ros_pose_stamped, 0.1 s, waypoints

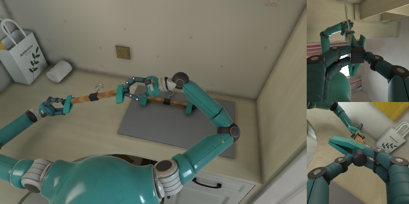R 439 -53 315, -1 95 -30, 81 18 56, 14, tips 0 -15 145, 12 16 146, -12 16 146. L 440 271 213, 1 -88 48, 2 48 88, 21, tips 0 19 145, 12 -19 146, -12 -19 146. Base. Camera -222 -209 987, 67 5 -74, 6 -100 -1
right_pose: {position: {x: 0.4391, y: -0.0530, z: 0.3152}, orientation: {x: -0.366, y: -0.718, z: -0.526, w: 0.273}}
right_gripper: {position: 0.0144}
right_thumb: {thumb_x: 0.0000, thumb_y: -0.0153, thumb_z: 0.1448}
right_index: {index_x: 0.0115, index_y: 0.0161, index_z: 0.1459}
right_middle: {middle_x: -0.0115, middle_y: 0.0163, middle_z: 0.1461}
left_pose: {position: {x: 0.4396, y: 0.2712, z: 0.2128}, orientation: {x: 0.509, y: 0.010, z: -0.006, w: 0.861}}
left_gripper: {position: 0.0205}
left_thumb: {thumb_x: 0.0000, thumb_y: 0.0190, thumb_z: 0.1451}
left_index: {index_x: 0.0115, index_y: -0.0186, index_z: 0.1457}
left_middle: {middle_x: -0.0115, middle_y: -0.0188, middle_z: 0.1462}
base: {forward: 0.0000, left: 0.0000, turn_left: 0.000}

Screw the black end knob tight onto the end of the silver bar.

right_pose: {position: {x: 0.4393, y: -0.0529, z: 0.3148}, orientation: {x: -0.538, y: -0.600, z: -0.440, w: 0.397}}
right_gripper: {position: 0.0000}
right_thumb: {thumb_x: 0.0000, thumb_y: 0.0021, thumb_z: 0.1368}
right_index: {index_x: 0.0115, index_y: 0.0012, index_z: 0.1404}
right_middle: {middle_x: -0.0115, middle_y: 0.0013, middle_z: 0.1406}
left_pose: {position: {x: 0.4393, y: 0.2716, z: 0.2147}, orientation: {x: 0.504, y: 0.010, z: -0.006, w: 0.864}}
left_gripper: {position: 0.0060}
left_thumb: {thumb_x: 0.0000, thumb_y: -0.0072, thumb_z: 0.1320}
left_index: {index_x: 0.0115, index_y: 0.0014, index_z: 0.1380}
left_middle: {middle_x: -0.0115, middle_y: -0.0019, middle_z: 0.1406}
base: {forward: 0.0002, left: -0.0006, turn_left: 0.000}
